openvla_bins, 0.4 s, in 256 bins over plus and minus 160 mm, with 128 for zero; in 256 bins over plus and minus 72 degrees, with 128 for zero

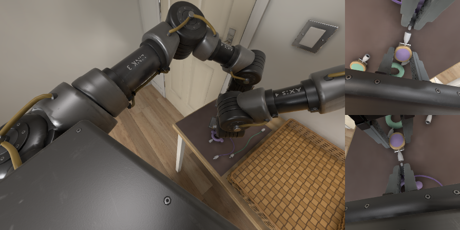R 222 56 596, 23 10 97, 91 32 -25, 9. L 249 9 637, 0 61 79, -92 -32 25, 33. Base. Camera 533, 0 -61 -79

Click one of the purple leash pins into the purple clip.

133 120 134 129 129 127 1 128 128 128 127 128 128 51 128 128 128
